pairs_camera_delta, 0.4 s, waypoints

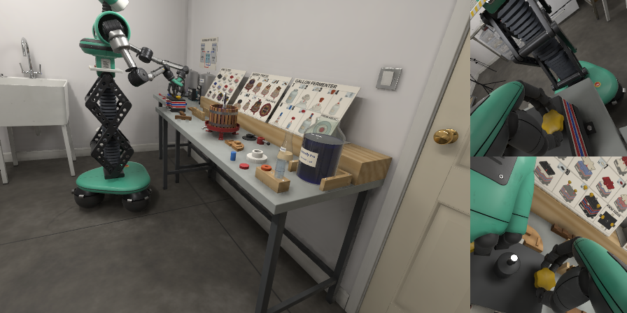R -449 -479 1935, -10 93 37, 93 -4 36, 30, tips 14 25 124, 24 68 125, 6 70 125, -10 43 56, -22 41 51. L -514 -524 2042, -9 94 34, 75 -15 64, 30, tips 16 -24 124, 24 -69 126, 6 -68 125, -10 -42 56, -22 -42 51. Base. Camera 1184, 10 -93 -35

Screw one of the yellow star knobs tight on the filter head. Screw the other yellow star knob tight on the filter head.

R: position x=+0 y=+1 z=+0 rotation rx=-1.2 ry=+3.9 rz=+1.2 grip=-15 thumb thumb_x=+3 thumb_y=+19 thumb_z=-5 index index_x=-2 index_y=-10 index_z=-2 middle middle_x=+0 middle_y=-11 middle_z=-4 ring ring_x=+0 ring_y=+0 ring_z=+0 little little_x=+0 little_y=+0 little_z=+0 | L: position x=+1 y=+0 z=+0 rotation rx=+0.0 ry=+3.6 rz=+1.6 grip=-15 thumb thumb_x=-1 thumb_y=-18 thumb_z=-5 index index_x=-2 index_y=+12 index_z=-3 middle middle_x=+0 middle_y=+9 middle_z=-3 ring ring_x=+0 ring_y=-1 ring_z=+0 little little_x=+1 little_y=+0 little_z=+0 | base forward=+0 left=+0 turn_left=+0.0
